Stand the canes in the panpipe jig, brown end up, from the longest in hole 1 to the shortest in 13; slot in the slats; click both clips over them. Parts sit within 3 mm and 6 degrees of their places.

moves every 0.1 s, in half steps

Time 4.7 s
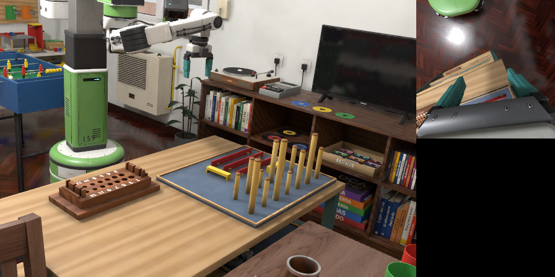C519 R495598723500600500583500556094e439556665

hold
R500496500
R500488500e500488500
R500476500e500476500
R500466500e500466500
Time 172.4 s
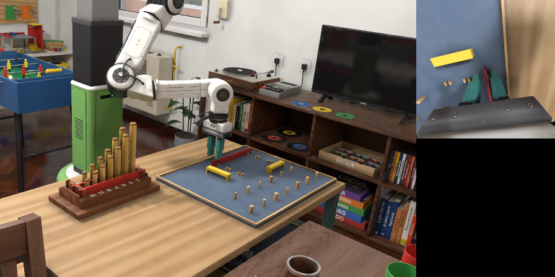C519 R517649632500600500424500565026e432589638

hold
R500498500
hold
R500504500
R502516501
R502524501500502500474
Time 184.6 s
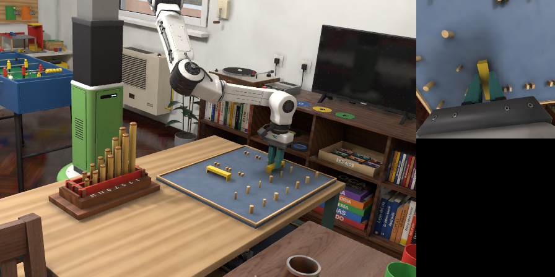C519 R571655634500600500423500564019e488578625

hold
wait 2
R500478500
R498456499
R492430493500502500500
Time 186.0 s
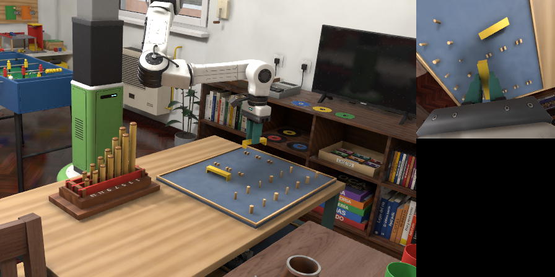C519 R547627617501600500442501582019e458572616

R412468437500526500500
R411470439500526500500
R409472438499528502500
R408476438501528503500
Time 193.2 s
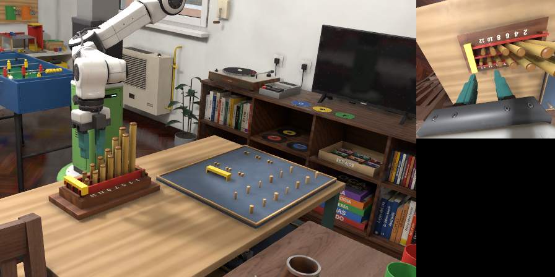C519 R431621549505600495565500576042e403563634

R604460529493498489500
R604468537491500488500
R602476547491500488500e503530522
R597488556491498488500e503536529
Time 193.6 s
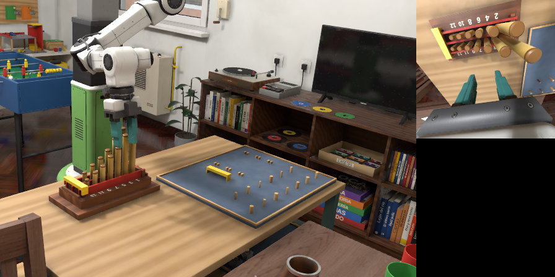C519 R453615558513599489565500576042e404569638

R592498564491498488500e505544534
R587508571493498489500e509552541
R584514574493498489500e514554545
R581520576493498489500e519556547
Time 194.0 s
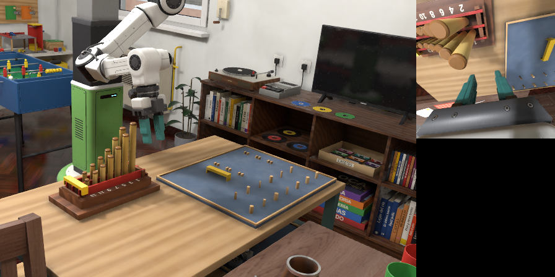C519 R469617571519597484564500577042e406579646

R581524576493498489500e523556549
R580526573493498489500e528554548
R580528573491500490500e529552549
R580530573491500490500
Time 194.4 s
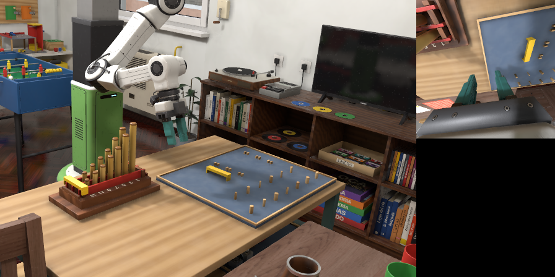C519 R488623588527593477564500577042e411590656

R583530572493498491500
R581530571493498491500
R581532571493498491500
R582534569493498489500
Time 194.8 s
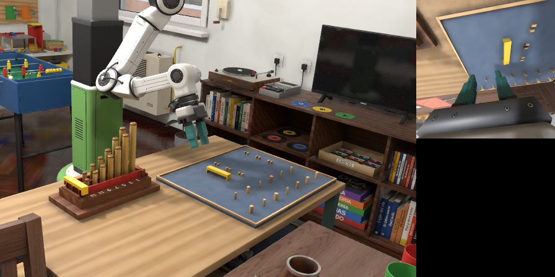C519 R503629601533590473563500578042e419600667

R578540566493498489500
R564558554494500492500
R545574541496500494500
R524568523
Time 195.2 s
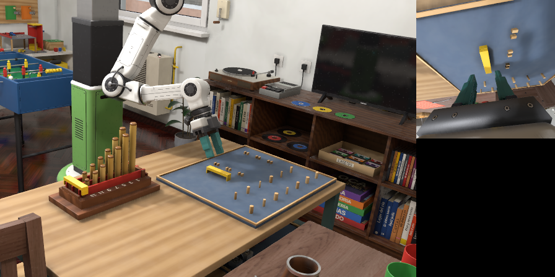C519 R518642614539587469563500578042e422604674

R506548508
R500524500
hold
R500500500
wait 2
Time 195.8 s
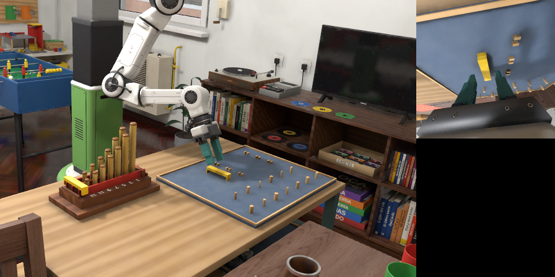C519 R518647614539587469563500578042e422604675

R500516500498500499500
R502532501497500501460e503502510
R502536501499500502460e505504510
R500530500500500500460e504502508
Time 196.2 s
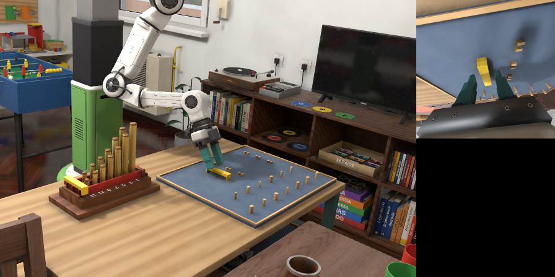C519 R518652614539587468562501578038e423604676

R498520499500500500462
hold
hold
hold
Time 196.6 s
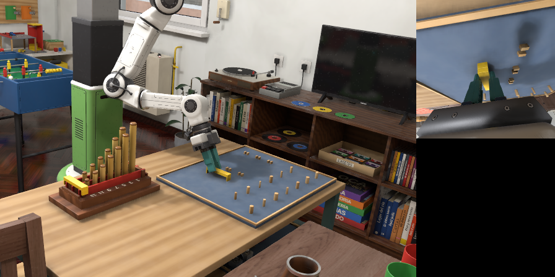C519 R518655614539587468562501578019e423604676

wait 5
R500502500
hold
hold
R500480500
R498456499
R492432493
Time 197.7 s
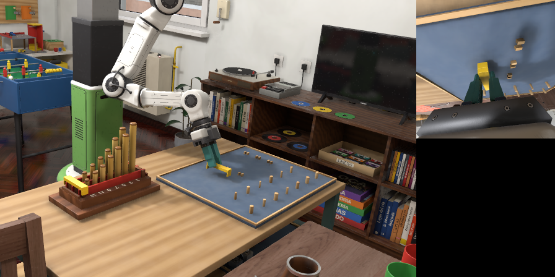C519 R518649614539587468562501578019e422604675

R480420484e491494488
R458422468e479488488
R436432452500502500500e465478485
R421440447e452468487
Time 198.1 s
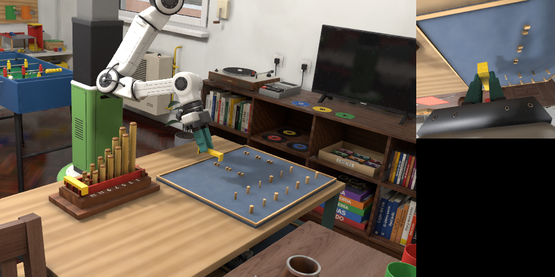C519 R507633606538587468563501577019e418601672

R414446450e446464491
R407450457500502500500e441462500
R401454461
R398458466500502500500
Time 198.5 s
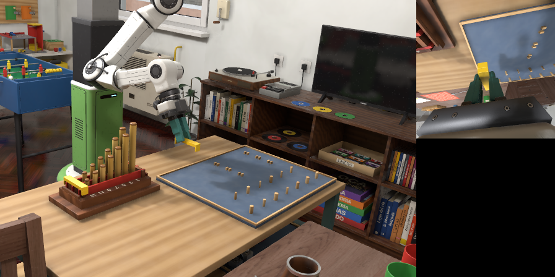C519 R487623597538587468564501577019e405592672

R394464469
R394476471501502498500
R391490472
R394512475500502500500
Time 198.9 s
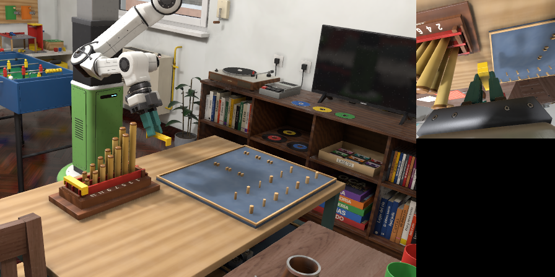C519 R465619591539586467565500576019e393583677

R402536478
R428568483500502500500
R455586490
R480576497
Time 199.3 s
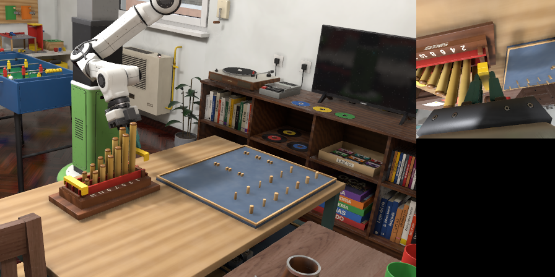C519 R452632588538586467565500576019e391581684

R492552499
R498528499
hold
hold
